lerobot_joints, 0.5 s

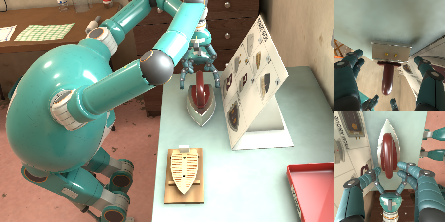R joints 148 46 -79 84 -62 101 73, 486 -13 162, 0 0 -100, -100 0 0, 35, tips 0 -27 145, 12 26 147, -12 26 147. L joints 132 82 -99 112 -33 42 34, 486 66 43, -3 -77 -64, 100 1 -6, 115, tips 0 66 146, 12 -66 147, -12 -66 147. Torso joints 320. Base. Camera 491 -1167 830, -9 80 -59, 99 4 -9
{"right_j1.pos": 147.8, "right_j2.pos": 46.2, "right_j3.pos": -79.4, "right_j4.pos": 83.6, "right_j5.pos": -61.8, "right_j6.pos": 101.1, "right_j7.pos": 72.6, "right_grip.pos": 28, "right_thumb_x.pos": 0.0, "right_thumb_y.pos": -26.8, "right_thumb_z.pos": 145.0, "right_index_x.pos": 11.5, "right_index_y.pos": 25.8, "right_index_z.pos": 146.7, "right_middle_x.pos": -11.5, "right_middle_y.pos": 25.8, "right_middle_z.pos": 146.7, "left_j1.pos": 132.2, "left_j2.pos": 81.9, "left_j3.pos": -99.3, "left_j4.pos": 112.3, "left_j5.pos": -32.9, "left_j6.pos": 42.3, "left_j7.pos": 33.6, "left_grip.pos": 91, "left_thumb_x.pos": 0.0, "left_thumb_y.pos": 65.9, "left_thumb_z.pos": 146.2, "left_index_x.pos": 11.5, "left_index_y.pos": -66.5, "left_index_z.pos": 147.3, "left_middle_x.pos": -11.5, "left_middle_y.pos": -66.5, "left_middle_z.pos": 147.3, "t1.pos": 320.4, "forward.pos": 0.0, "left.pos": 0.0, "turn_left.pos": 0.0}

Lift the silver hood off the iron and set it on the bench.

{"right_j1.pos": 144.2, "right_j2.pos": 47.5, "right_j3.pos": -80.5, "right_j4.pos": 88.7, "right_j5.pos": -64.0, "right_j6.pos": 96.9, "right_j7.pos": 74.8, "right_grip.pos": 30, "right_thumb_x.pos": 0.0, "right_thumb_y.pos": -28.5, "right_thumb_z.pos": 145.8, "right_index_x.pos": 11.5, "right_index_y.pos": 27.4, "right_index_z.pos": 147.0, "right_middle_x.pos": -11.5, "right_middle_y.pos": 27.4, "right_middle_z.pos": 147.0, "left_j1.pos": 130.9, "left_j2.pos": 74.9, "left_j3.pos": -99.6, "left_j4.pos": 111.6, "left_j5.pos": -35.2, "left_j6.pos": 36.9, "left_j7.pos": 36.1, "left_grip.pos": 93, "left_thumb_x.pos": 0.0, "left_thumb_y.pos": 67.9, "left_thumb_z.pos": 146.2, "left_index_x.pos": 11.5, "left_index_y.pos": -67.5, "left_index_z.pos": 147.3, "left_middle_x.pos": -11.5, "left_middle_y.pos": -67.5, "left_middle_z.pos": 147.3, "t1.pos": 320.4, "forward.pos": 0.0, "left.pos": 0.0, "turn_left.pos": 0.0}
